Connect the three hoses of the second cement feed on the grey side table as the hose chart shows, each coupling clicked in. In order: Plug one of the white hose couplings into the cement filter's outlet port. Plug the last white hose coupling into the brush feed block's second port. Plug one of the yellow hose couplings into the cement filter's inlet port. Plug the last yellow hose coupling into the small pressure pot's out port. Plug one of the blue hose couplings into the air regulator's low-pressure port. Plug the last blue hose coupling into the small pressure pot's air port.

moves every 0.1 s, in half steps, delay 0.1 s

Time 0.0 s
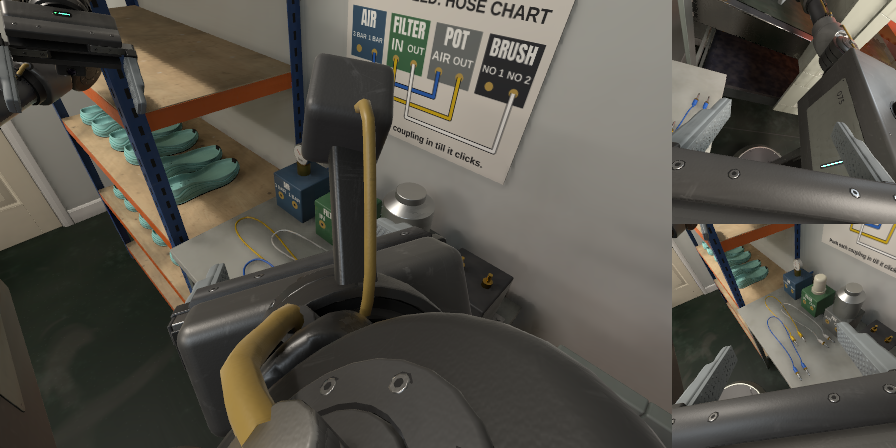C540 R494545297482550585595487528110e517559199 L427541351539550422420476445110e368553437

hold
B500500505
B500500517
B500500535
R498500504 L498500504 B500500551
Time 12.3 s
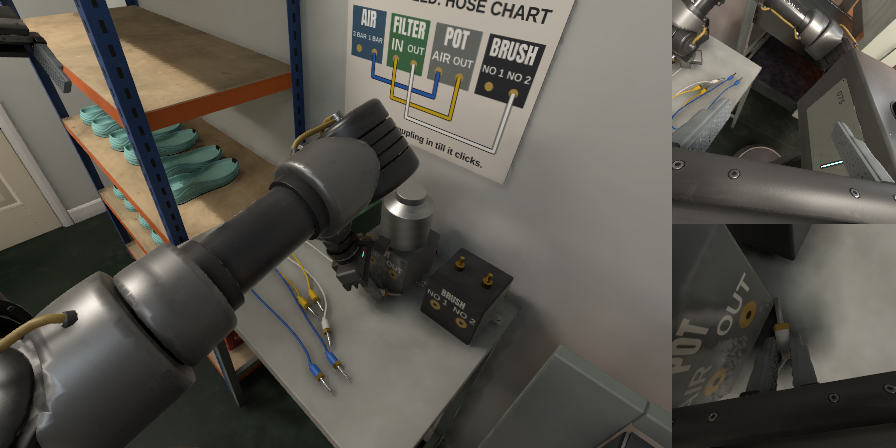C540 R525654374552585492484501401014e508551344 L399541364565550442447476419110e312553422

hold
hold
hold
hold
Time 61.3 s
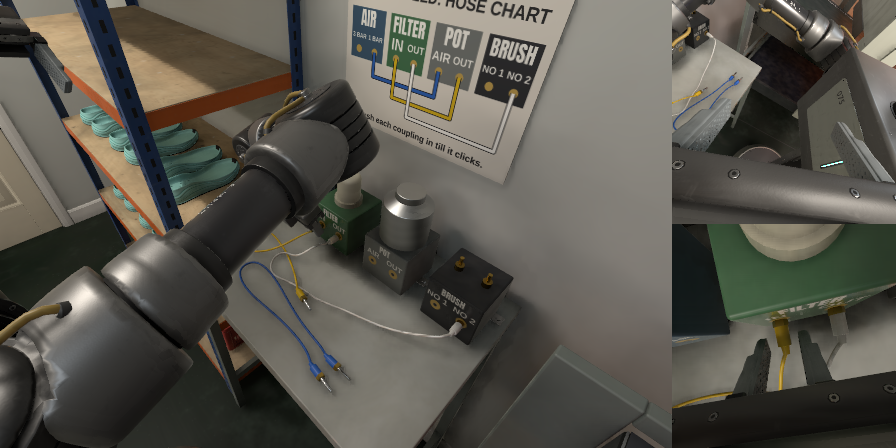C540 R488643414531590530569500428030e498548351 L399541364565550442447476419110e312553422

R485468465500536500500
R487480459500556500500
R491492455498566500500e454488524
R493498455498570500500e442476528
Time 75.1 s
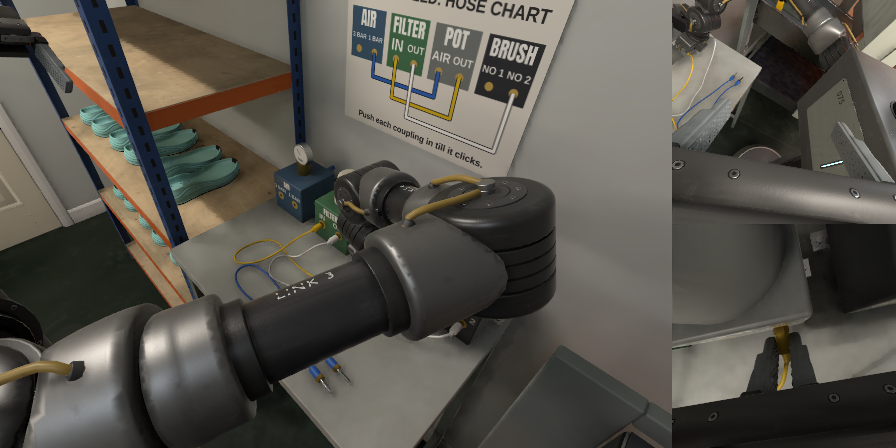C540 R529644375529591528570500428013e533552308 L399541364565550442447476419110e312553422

hold
R500500498500500500518
hold
hold
hold
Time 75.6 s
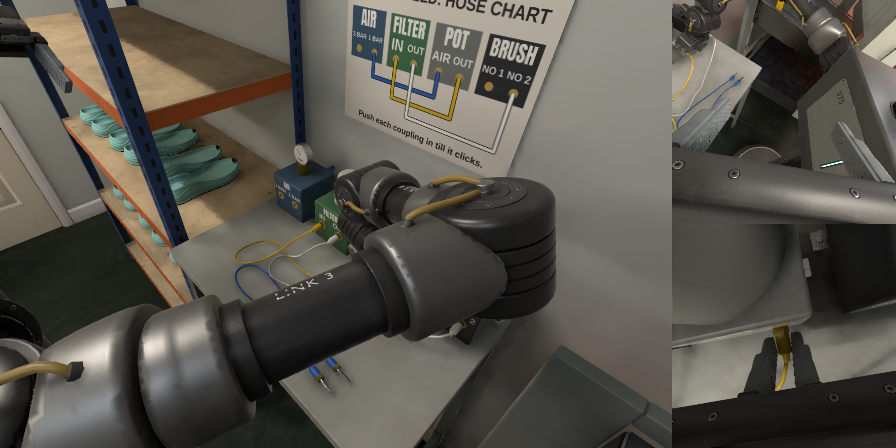C540 R529644375529592528570500428024e533552308 L399541364565550442447476419110e312553422

R496492498
R489474491500502500500
R477460480500510500500
R467462465500530500500
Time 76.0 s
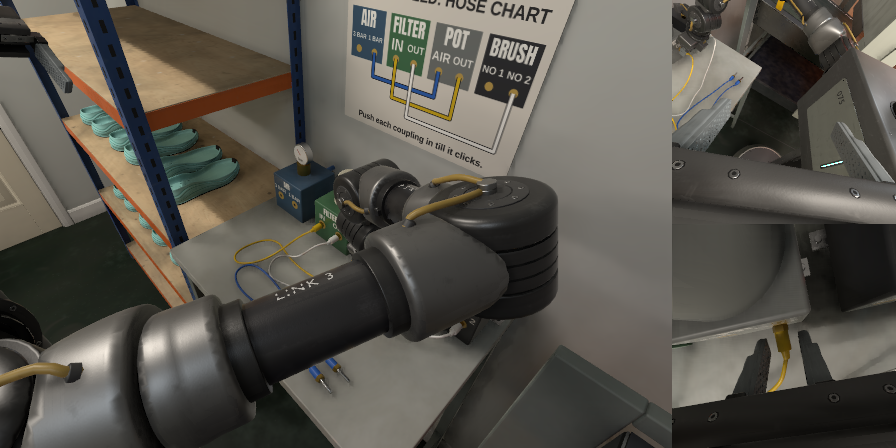C540 R528642374529592528569500428031e533551307 L399542364565550442447476419110e312553422

R458476453500552500503
R454490448500566500500e463460563
R450500448500570498500e445444582
R448504444498572498496e439444584
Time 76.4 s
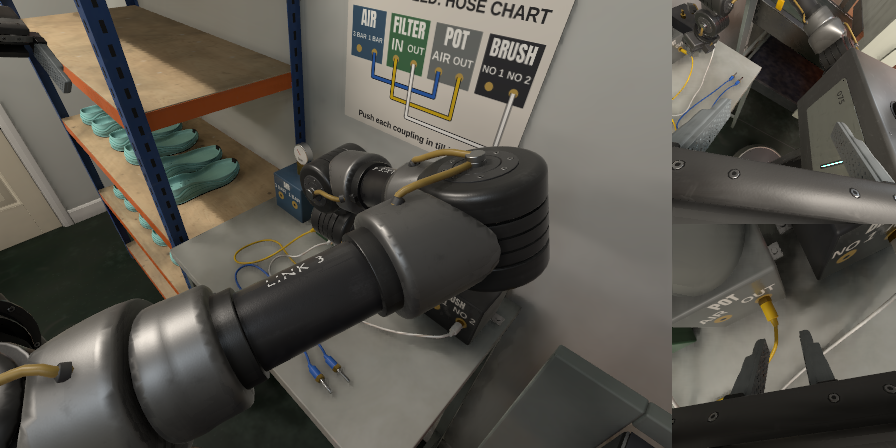C540 R521637366535592519546501411034e530545313 L399541364565550442447476419110e312553422

R445506439498572498500e438456579
R443506435498574500500e438470571
R441508433498574500500e445480562
R439508433498574500500e443480556
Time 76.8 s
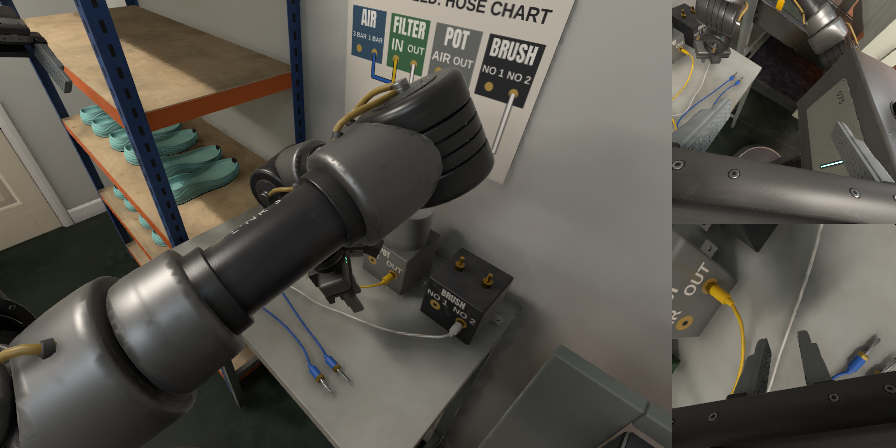C540 R510638355541591501501501400030e519536327 L399541364565550442447476419110e312553422

R437508437498572500500e454488545
R435508437498572500500e467498534
R435512435498572500500
R443522435498566500500
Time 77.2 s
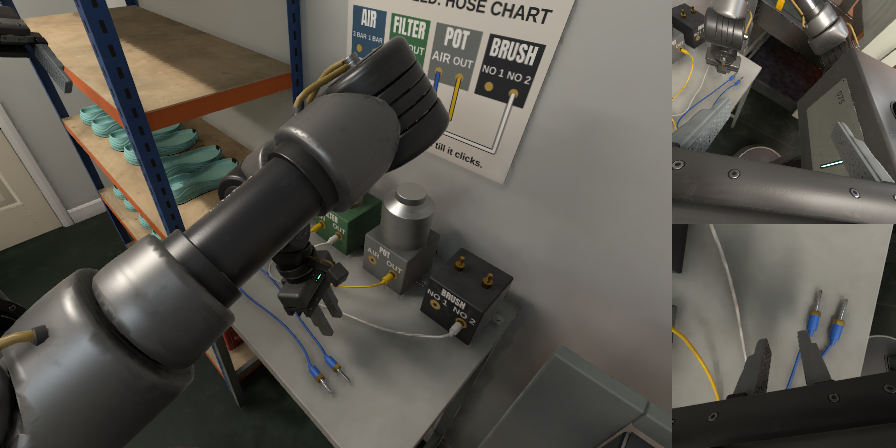C540 R498639343537591481454500411030e510534336 L399542364565550442447476419110e312553422

R457534440498556500500
R481544456498534500500
R500542474
R507528489500504500500
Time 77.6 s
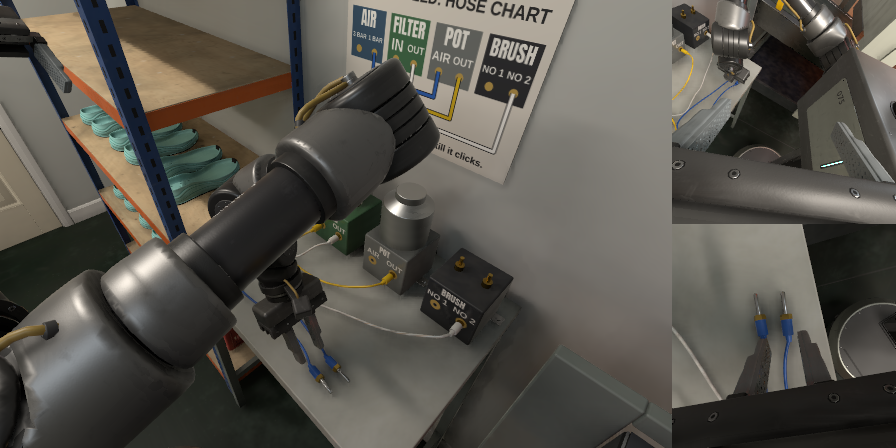C540 R490645332529590469426500433030e511540338 L399541364565550442447476419110e312553422

hold
hold
hold
hold
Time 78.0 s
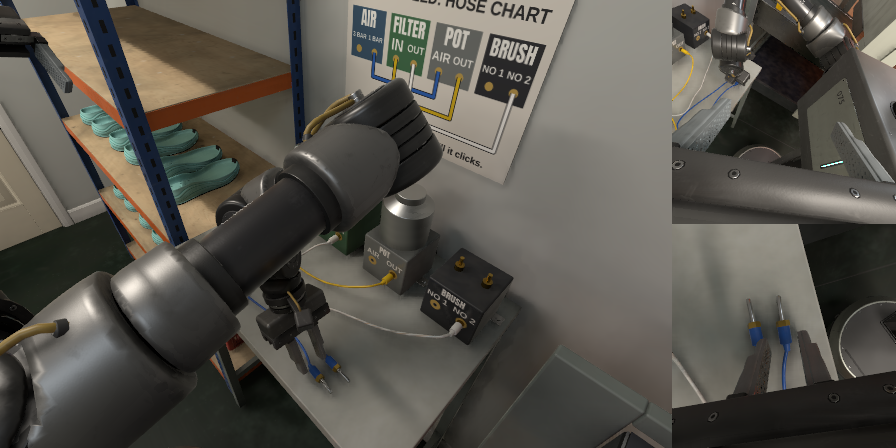C540 R491648331528590468425500434030e512544338 L399541364565550442447476419110e312553422

R498502500500502500500
R498504498500504502500
R496506498500506502500
R496506498500508500500
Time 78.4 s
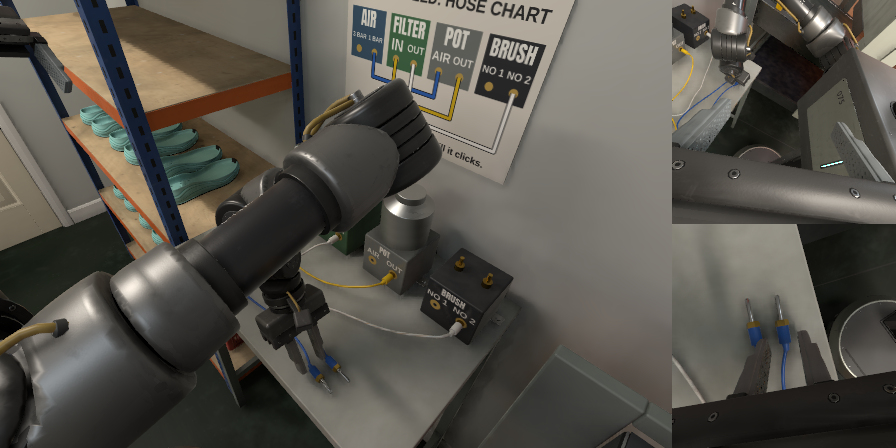C540 R491649330528591468424500435030e512544338 L399541364565550442447476419110e312553422

R496508498
R500508496
R502508496
R502508496
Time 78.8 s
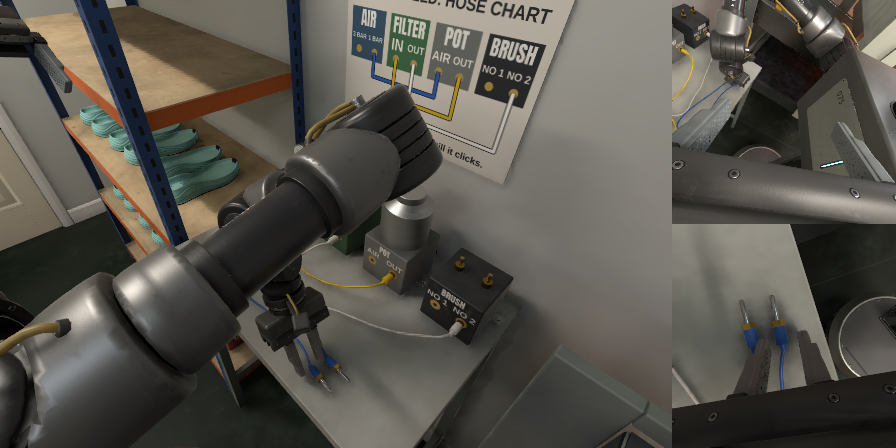C540 R490650330527590467422500438030e512545338 L399541364565550442447476419110e312553422

R502510496
R502510496
R504510496
R502510496
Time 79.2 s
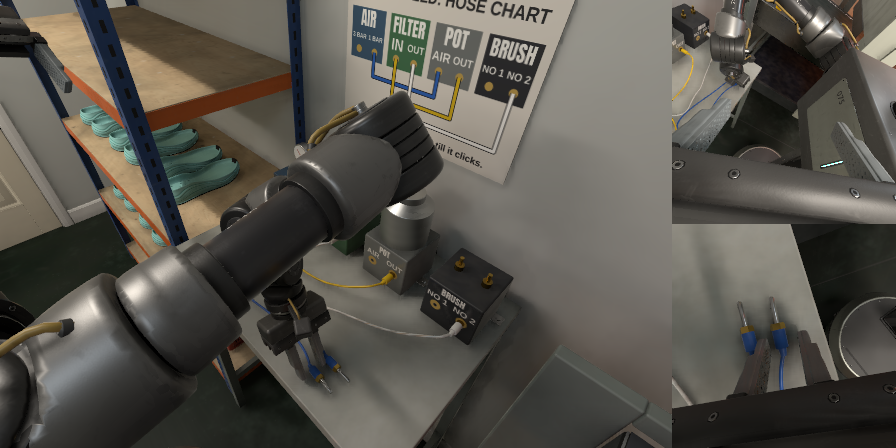C540 R491652329526590467422500438030e513547338 L399541364565550442447476419110e312553422

R502510496
R502510496
hold
R502502498
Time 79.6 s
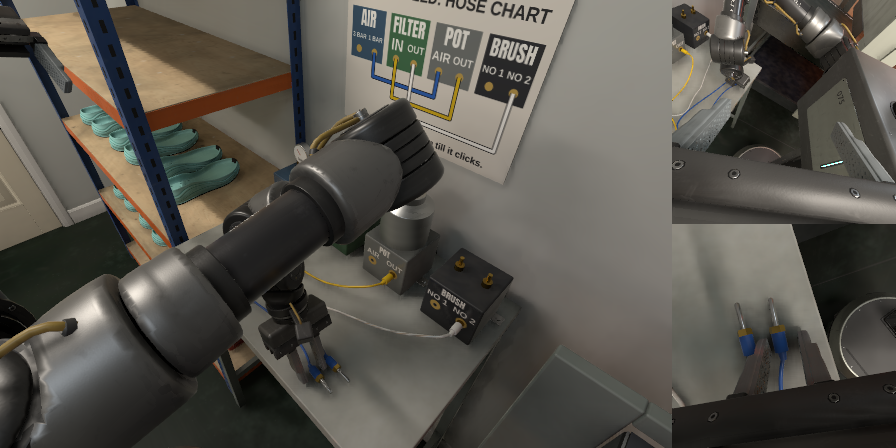C540 R491654329526590467422500438030e514549338 L399541364565550442447476419110e312553422

R500500500500500500469
hold
R500500500
hold
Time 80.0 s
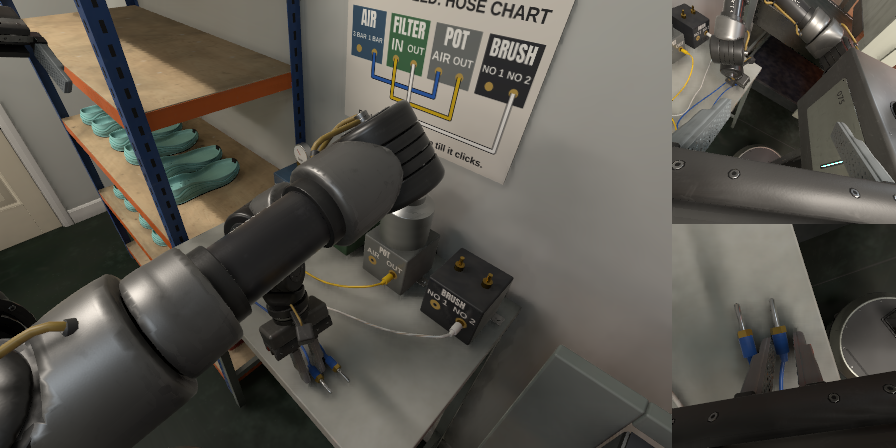C540 R491654328526590467422500438014e514549338 L399541364565550442447476419110e312553422

hold
hold
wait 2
R500476504500498500500
R497452512500492500500e490450497
